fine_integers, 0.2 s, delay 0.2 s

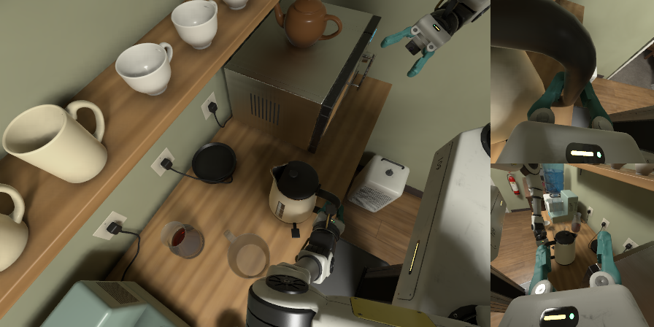R 312 -291 470, 41 89 -19, 89 -34 32, 72. L 275 -38 144, 3 -92 -40, -100 -2 -3, 16. Camera 354 248 837, 29 -36 -89, -86 -51 -7
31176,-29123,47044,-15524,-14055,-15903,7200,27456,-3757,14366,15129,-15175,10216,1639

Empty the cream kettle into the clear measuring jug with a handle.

31170,-29131,47019,-15525,-14070,-15906,7200,27562,-3645,16136,14939,-15486,10501,24
